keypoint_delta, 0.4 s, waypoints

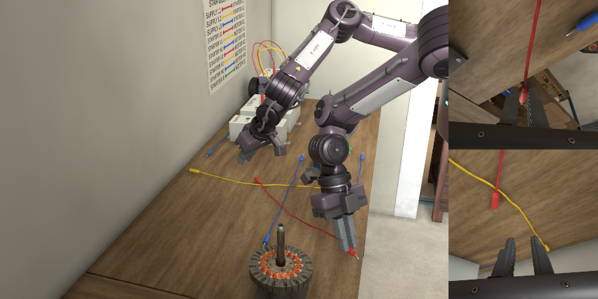R 32 571 1139, -34 85 41, -77 0 -64, 21. L 234 592 752, 17 93 -33, 89 0 46, 11. Base. Camera 667, -2 43 90, 100 5 0

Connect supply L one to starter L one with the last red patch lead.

R504526511560500510543500543 L500500500490500495509500505 B500500500
